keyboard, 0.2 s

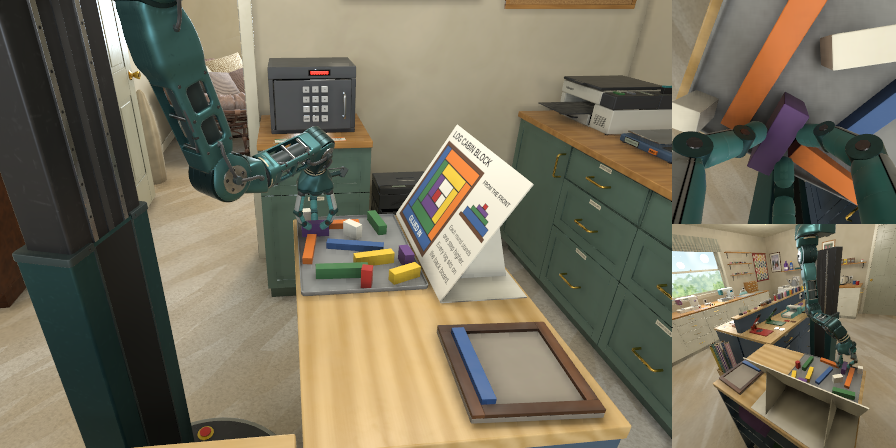R -51 544 1063, 0 100 0, 13 0 -99, 29, tips 0 -26 153, 18 10 152, -19 11 152. Base. Camera 589, 0 46 89, 100 0 0

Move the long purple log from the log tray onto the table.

> r15 x15 middle -2 0 0
